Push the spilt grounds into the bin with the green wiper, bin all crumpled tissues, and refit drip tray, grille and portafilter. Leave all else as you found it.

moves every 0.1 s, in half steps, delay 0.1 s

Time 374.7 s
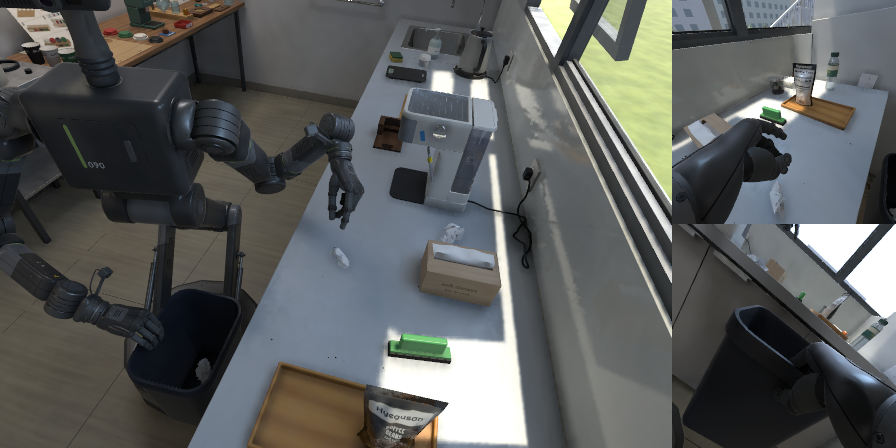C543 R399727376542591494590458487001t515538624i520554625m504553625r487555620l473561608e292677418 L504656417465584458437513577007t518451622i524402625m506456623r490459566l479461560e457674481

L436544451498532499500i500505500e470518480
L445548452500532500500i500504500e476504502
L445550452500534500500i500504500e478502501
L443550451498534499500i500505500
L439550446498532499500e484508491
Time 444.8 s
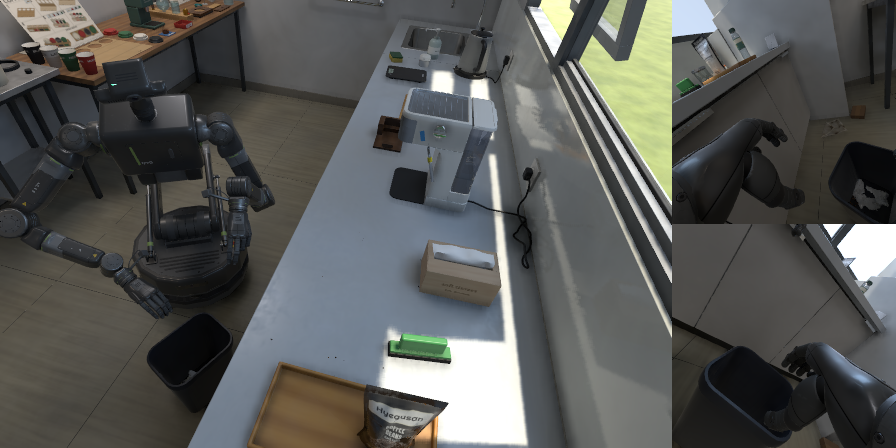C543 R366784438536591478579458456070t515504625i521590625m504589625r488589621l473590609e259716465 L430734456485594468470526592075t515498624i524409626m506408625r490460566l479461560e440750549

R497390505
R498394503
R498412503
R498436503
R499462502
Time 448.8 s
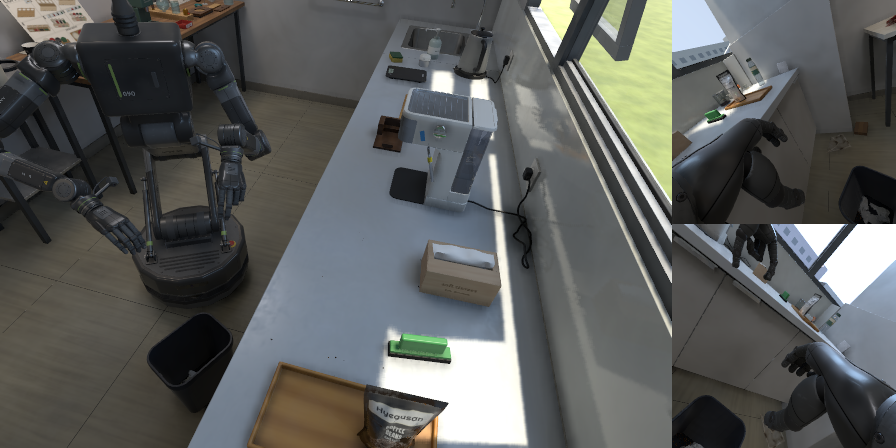C543 R365708439536591477579458456070t515504625i521590625m504589625r488589621l473590609e255655481 L430684456485593467470527591075t515498624i524409626m506408625r490460566l479461560e437689559

R501462503e505464512 L499462502e497454505
R499470502e505470515 L499470502e497456510
R499478502502500501500e505478515 L499478502e497464510
R499488502e504492509 L502488501e499480506
R501496503 L500496500
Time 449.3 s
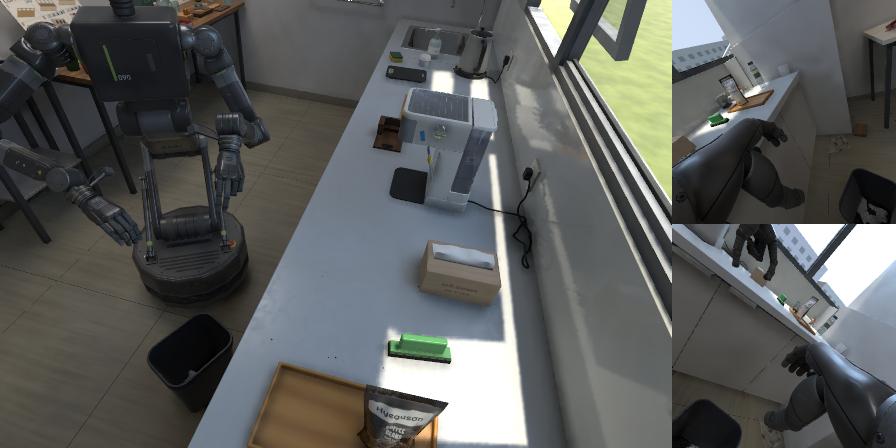C543 R365701439536591478579458456070t515504625i521590625m504589625r488589621l473590609e257648485 L430676457484593468470527592075t515498624i524409626m506408625r490460566l479461560e436679561

L500498500
L499496502500500500500
hold
hold
Li500499500
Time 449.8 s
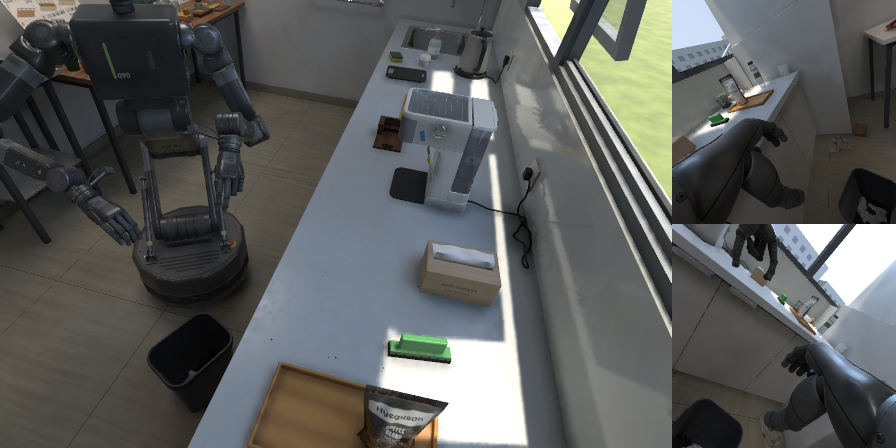C543 R365701439536591478579458456070t515504625i521590625m504589625r488589621l473590609e257648485 L430677457484593468470526592075t515498624i524408626m506408625r490460566l479461560e436680561

Lt500503500i499496500m500498500r500500503l500500501
Lt500508500i498492500m500494500r499501520l501503511
Lt500512499i498491500m499489500r497478548l499493536
Lt500511499i498490499m498488500r496445552l495462547
Lr498439535l491435531
Lr500457510l493447511
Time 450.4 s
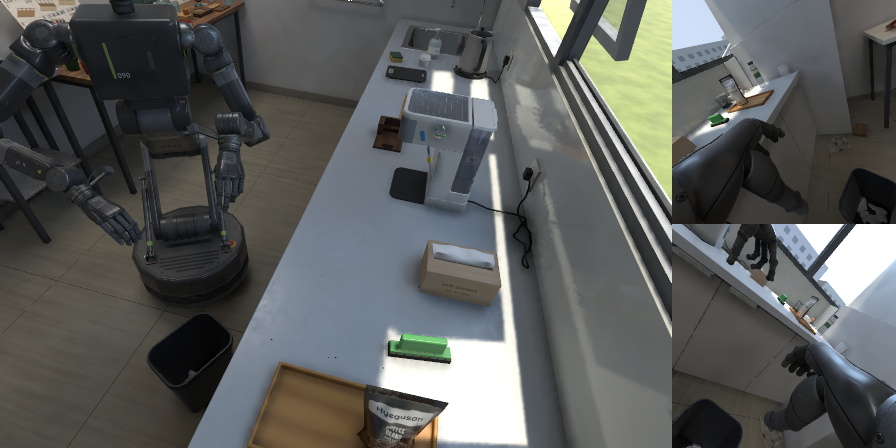C543 R365701439536591478579458456070t515504625i521590625m504589625r488589621l473590609e257648485 L430676456484593468470526592096t515512623i521396625m504395625r487416623l474429609e436680561

Lr501482499l498470496
Lr500490498l501490496
R493494500499502497500 L502494501t500492501i500504500m500505500r500501499l501513504
R478488501500504496500 L505486503497502498500t500486501i500510500m500511500r500509499l500510504
R458478506500506493500 L508476507493502496500t500484501i500510500m500512500
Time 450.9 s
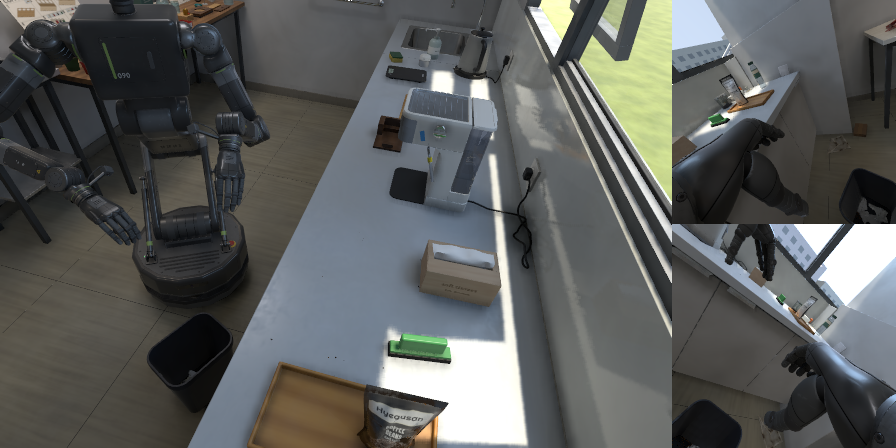C543 R363700439537590478578457455070t515504625i521590625m504589625r488589621l473590609e255648486 L430675456485593467471527592090t515505624i521402626m504399625r488401622l472410608e437679561

R432468507497508489500 L513464510490502494500t500486500i500507499m500512500r500511500l500505501
R413460507496512486500 L519452511484504491500t500487500i500507499m500512500r500512500l500507501
R404454507496514484500 L524440511481506489500t500493500i500511500m500512500r500512500
R403452509497514482500 L527434513479506488500t500498500i501500500m500502500r500504500l501500500
R401454508498514483500 L527432513479504488500t500490499i500503500m500501499r500502500l500499500
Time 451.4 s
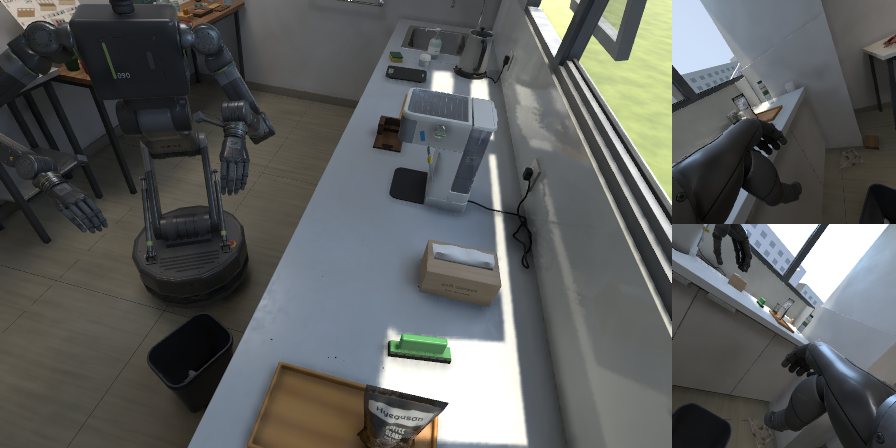C543 R340689441546584470566446448070t515504625i521590625m504589625r488589621l473590609e235645503 L436662459491588454477543587058t515489624i521415626m504416625r488418622l472416610e443677564

R402456506497514485500 L528434512479504488500t500499500i500502500m500502500r500502500l500501500
R409458505497512485500 L528438512481506489500t500499500m500505500
R414460506497512485500 L525442512483506490500i500505500
R418460506496512486500 L526444511483504490500t500489499i500505500
R419462504496512486500 L525444510481504489500t500501500i500501500l500499500
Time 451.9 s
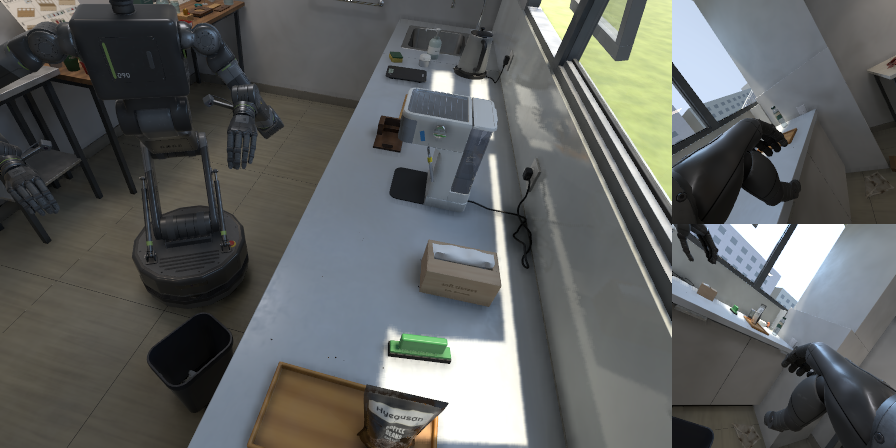C543 R316677442553576462551436443070t515504625i521590625m504589625r488589621l473590609e221639524 L443645461498579439487560579051t515485624i521419625m504419625r488419622l472417610e450673568

R416462505497514485500 L523448509483504490500t500502500i500501500l500500499
R415462504497514485500 L521456508486504492500
R427468502498512487500 L518464506490502494500
R449478501500508493500 L511476504491502495500
R470488499500504496500 L506488501
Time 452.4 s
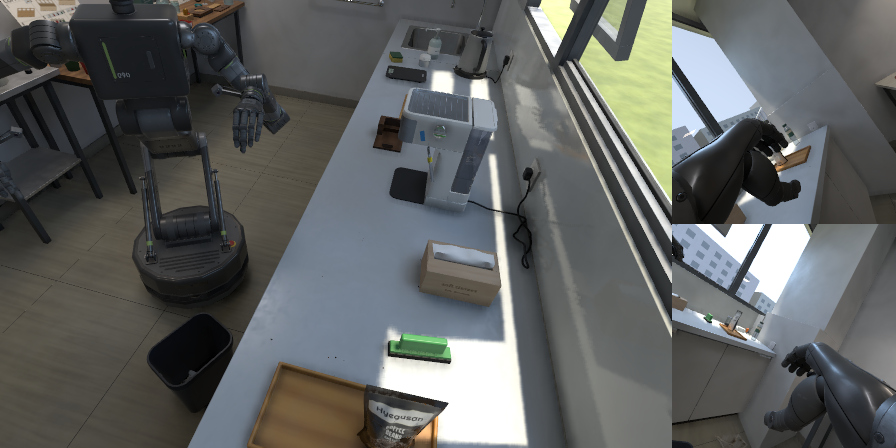C543 R296668443557569455537429440070t515504625i521590625m504589625r488589621l473590609e216634539 L448633463501571430494570571052t515486624i521420626m504419625r488419622l472417609e454669570

hold
R499500497500502500500 L504500498l500500501
hold
hold
hold
hold
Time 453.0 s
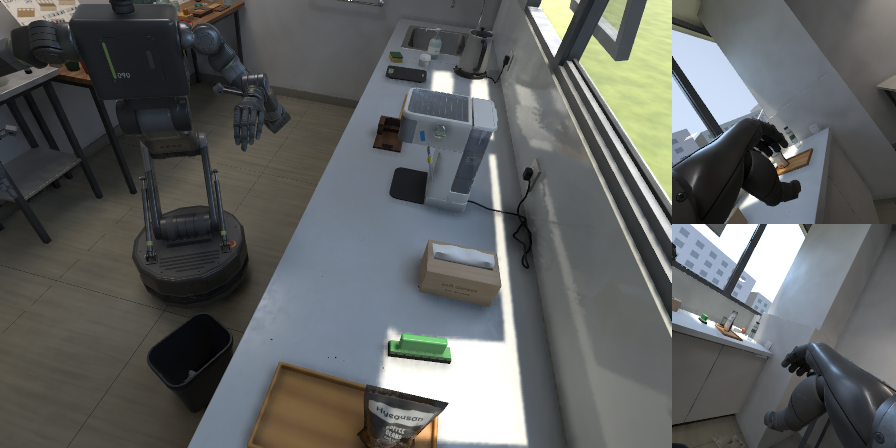C543 R295667443557568455536429439070t515504625i521590625m504589625r488589621l473590609e216634540 L448633463501571429494570571052t515487624i521420626m504419625r488419622l472417610e455669571

R503500499 L502502497
hold
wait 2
B500501502
B500508511
B501520527
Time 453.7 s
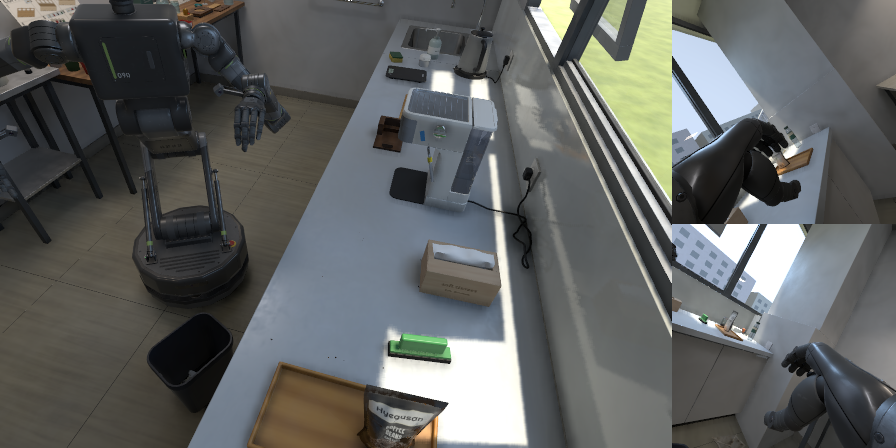C543 R297668442558568455537429440070t515504625i521590625m504589625r488589621l473590609e218634539 L450633464502571430494570571052t515487624i521420626m504419625r488419622l472417610e456669572

B500532543
L515504502 B500541555
B500547563
B499550567
B499548566
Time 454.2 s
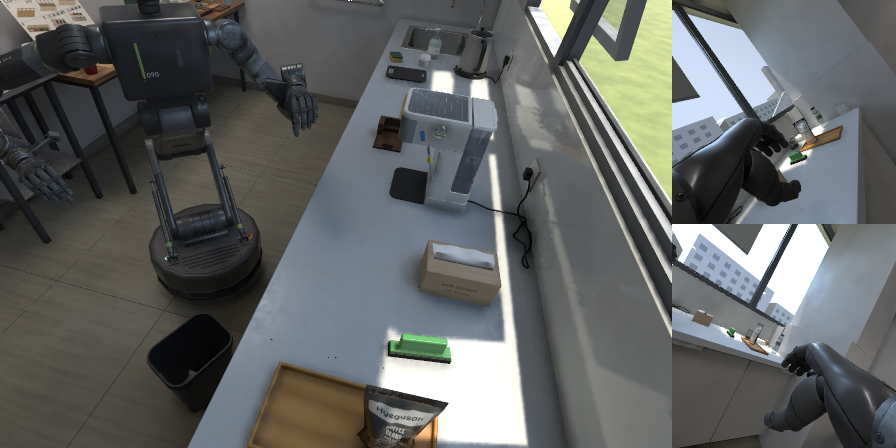C543 R347667443566568469549429449070t515504625i521590625m504589625r488589621l473590609e248634520 L492634496517571432478570568052t515487624i521420626m504419625r488419622l472417610e473669603

B499544560
B500536550
B500527537
B500515521
B501506509
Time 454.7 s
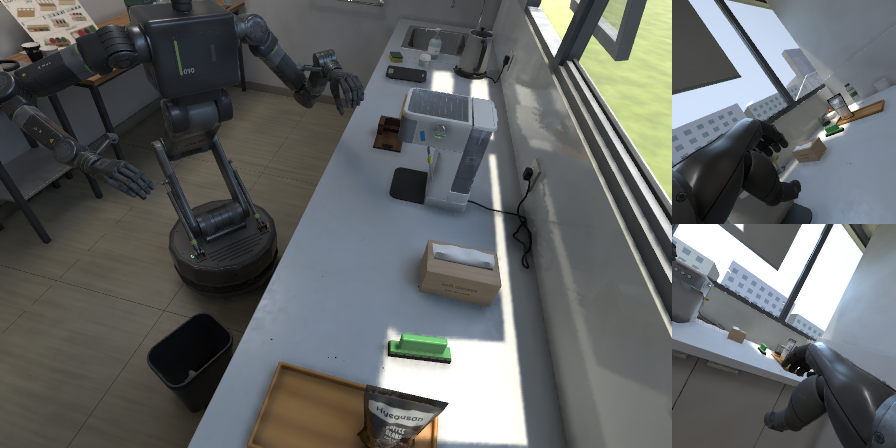C543 R384667451570568480557429458070t515504625i521590625m504589625r488589621l473590609e274634510 L519634528528571435467571563052t515487624i521420626m504419625r488419622l472417610e482669629

B504508513
B509519529
B513531546
B516539557
B518544564
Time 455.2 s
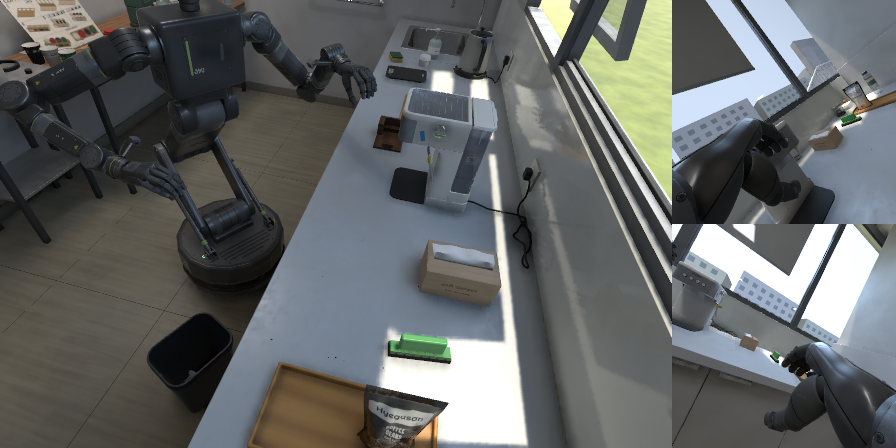C543 R413668455572568489562429465070t515504625i521590625m504589625r488589621l473590609e297634500 L537633549536571440460570559052t515487624i521420626m504419625r488419622l472417610e488669646

B519546567
B518545566
B515540559
B513533548
B510523535
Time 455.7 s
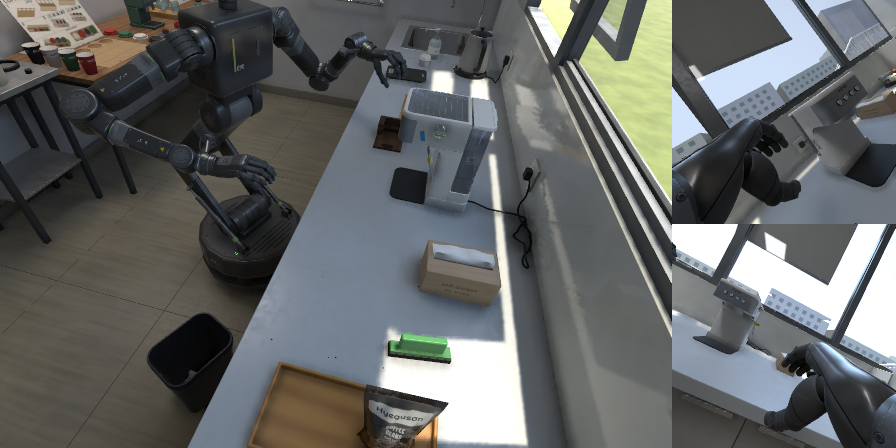C543 R466667474573568506568429481070t515504625i521590625m504589625r488589621l473590609e341634491 L565634594549571449447570547052t515487624i521420626m504419625r488419622l472417610e494669676

B505512519
hold
hold
hold
hold
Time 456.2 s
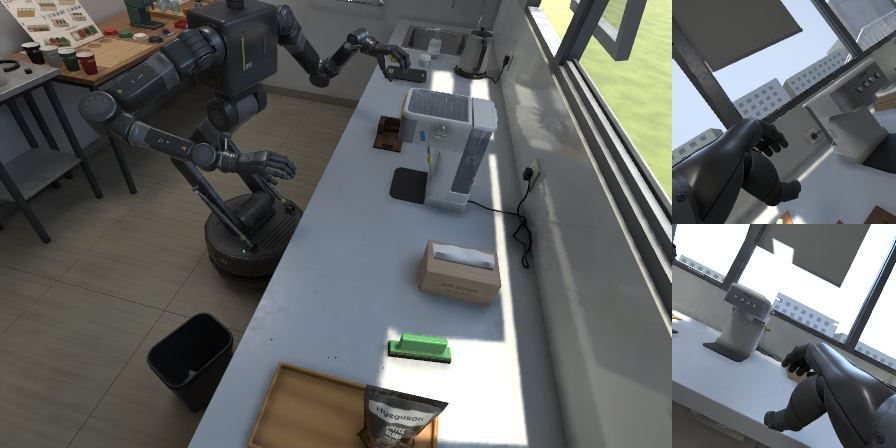C543 R472668477573568509568429483070t515504625i521590625m504589625r488589621l473590609e347634491 L566633600551571451446571546052t515487624i521420626m504419625r488419622l472417610e494669681

hold
L514506512499496502500
L522510522499492502500
L535518539497486501500
L550524554496480500500
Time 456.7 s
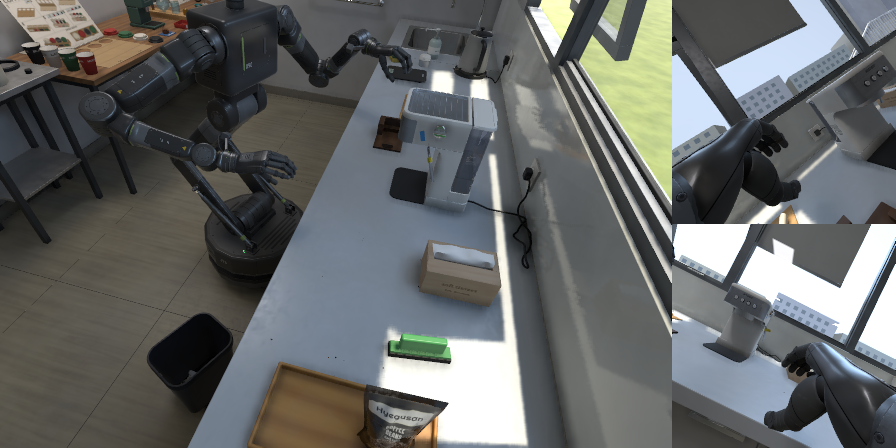C543 R472667478573568509568429483070t515504625i521590625m504589625r488589621l473590609e348634491 L571635605553571453443571542052t515487624i521420626m504419625r488419622l472417610e492670682

L560530564497476501500
L565532567496474502500
L565536567497478505500
L563538566499484506500
L563542566499488509500
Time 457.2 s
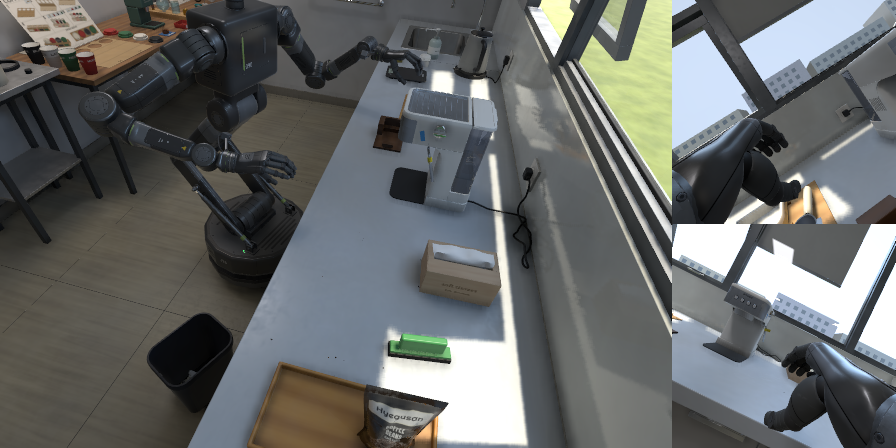C543 R472667478573568509568429483070t515504625i521590625m504589625r488589621l473590609e348634491 L588645624559571463433569527052t515487624i521420626m504419625r488419622l472417610e489671683

L562546565500492512500
L562546565501496514500
L563546566501498514500
L562546565501498514500e526468519
L562546565501496514500
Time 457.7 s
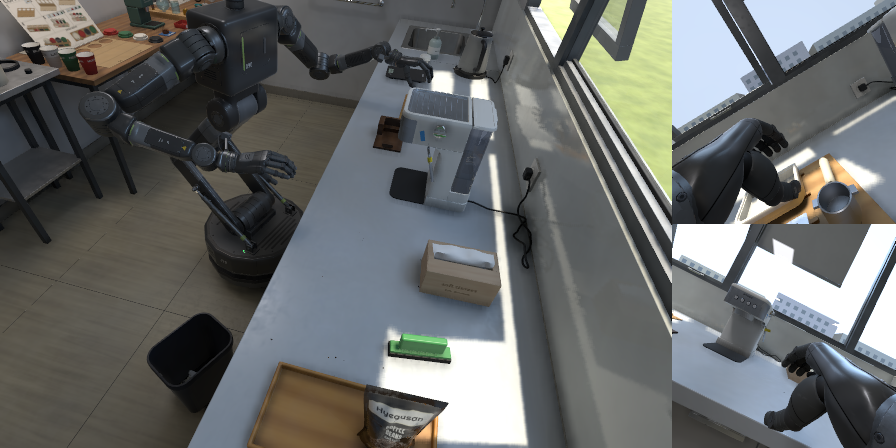C543 R472667478573568509568429483070t515504625i521590625m504589625r488589621l473590609e348634491 L603657641552578465425561525052t515487624i521420626m504419625r488419622l472417610e493664690

L561548563501496514500
L561546563504498514500
L557544561502498513500
L553540556500496512500
L539532541501498510500
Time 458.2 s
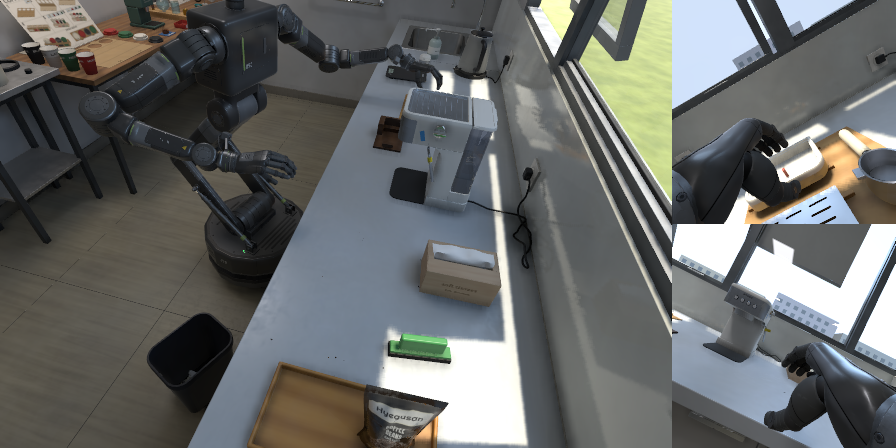C543 R472667478573568509568429483070t515504625i521590625m504589625r488589621l473590609e348634491 L619670658542584467417550523052t515487624i521420626m504419625r488419622l472417610e503655690

L524518526501498505500
L512508511501498503500
hold
hold
hold
hold
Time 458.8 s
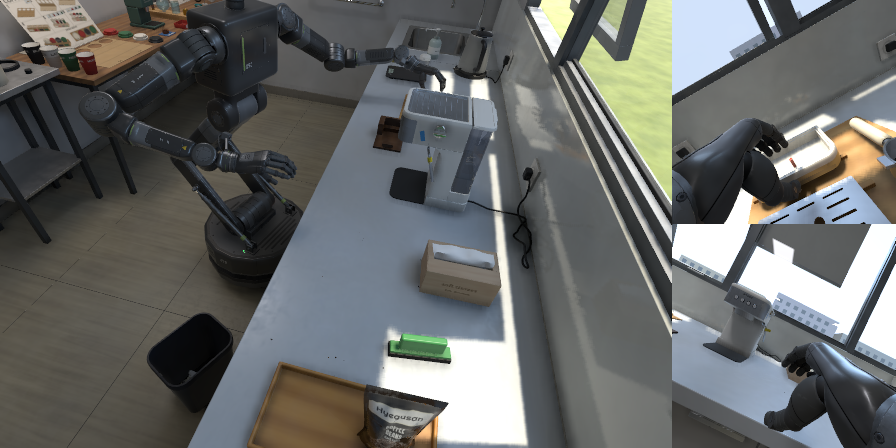C543 R472667478573568509568429483070t515504625i521590625m504589625r488589621l473590609e348634491 L624674663539586468415547522052t515487624i521420626m504419625r488419622l472417610e508652687

hold
L498498499
hold
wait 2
L504508498t500495500i500505500m500505500r500505500l500504500
L507518495
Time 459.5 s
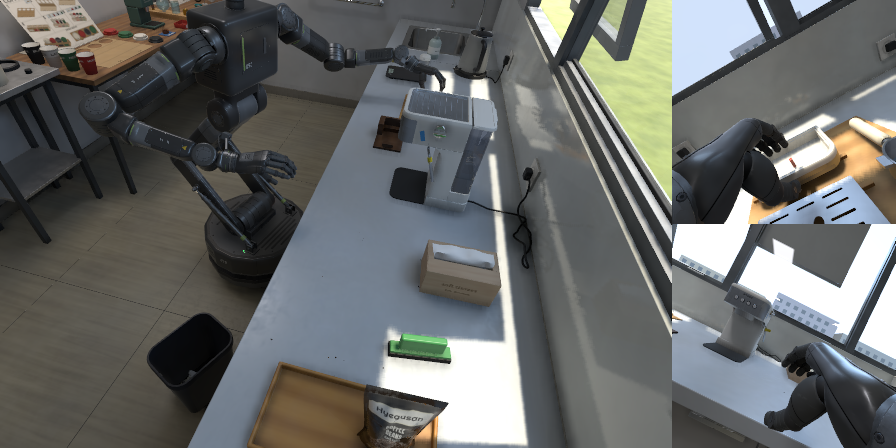C543 R472667478573568509568429483070t515504625i521590625m504589625r488589621l473590609e348634491 L624674663539586468415547522051t515486624i521421626m504420625r488420622l472418610e508652687

L516532493i500505500m500505500r500505500
L520540493t500496500i500506500m500505500r500505500l500503500
L518542492t500497500i500505500m500505500r500505500l500504500
L515538495503500499500t500497500i500506500m500505500r500505500
L509530496t500497500i500506500m500505500r500505500l501504500
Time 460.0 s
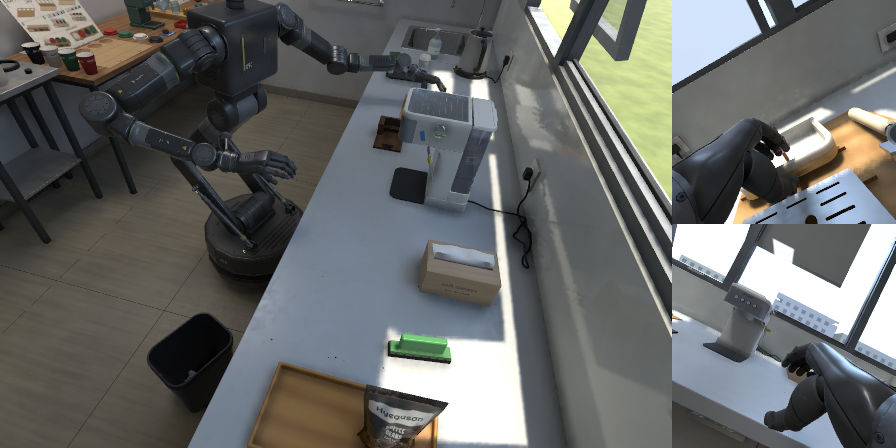C543 R472667478573568509569429483070t515504625i521590625m504589625r488589621l473590609e348634491 L628685661539586468415547523036t515480624i521430626m504429625r488429622l472424610e513653679

L505520499t500496500i500506500m500505500r500505500l501504500
L503510499i500506500m500505500r500505500l500504500
L501504498t500496500i500506500m500505500r500505500l500504500
Lt500496500i500506500m500505500r500505500l500504500
Lt500496500i500506500m500505500r500505500l500505500
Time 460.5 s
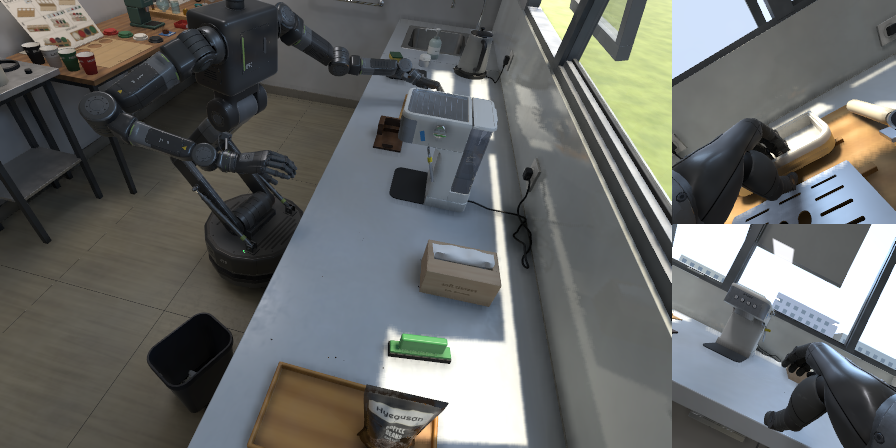C543 R472667478573568509569429483070t515504625i521590625m504589625r488589621l473590609e348634491 L629688661539587468415547523022t515475624i521439626m504436625r488436622l472430610e514653677

Lt500496500i500506500m500505500r500505500l500505500
Lt500496500i500507499m500505500r500505500l500506500
Lt500496500i500507499m500505500r500505500l500506500
Lt499500500i500502499m500505500r500505500l500506500
Lm500505500r500505500l500506500
